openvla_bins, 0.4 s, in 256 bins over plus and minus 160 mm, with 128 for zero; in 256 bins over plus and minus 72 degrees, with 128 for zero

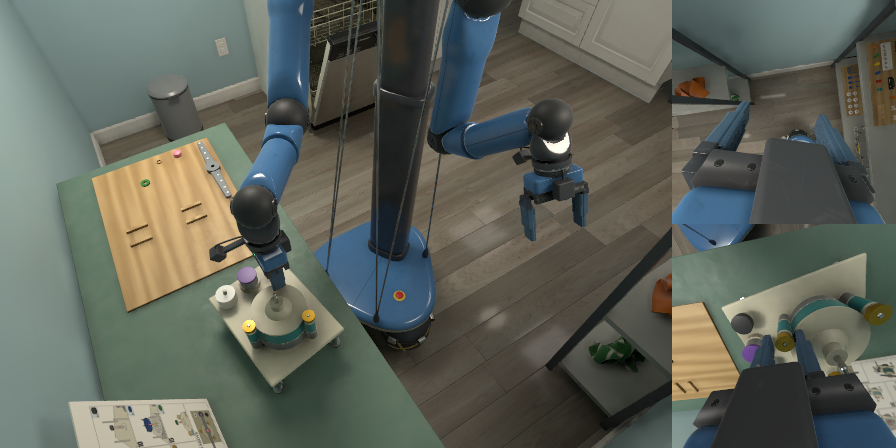R -131 111 900, 4 63 77, 52 65 -56, 32. L 447 4 868, 26 87 42, -96 28 1, 94. Base. Camera 930, -4 -63 -78

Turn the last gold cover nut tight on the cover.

128 128 128 127 113 109 36 128 128 128 128 128 128 255 128 128 128
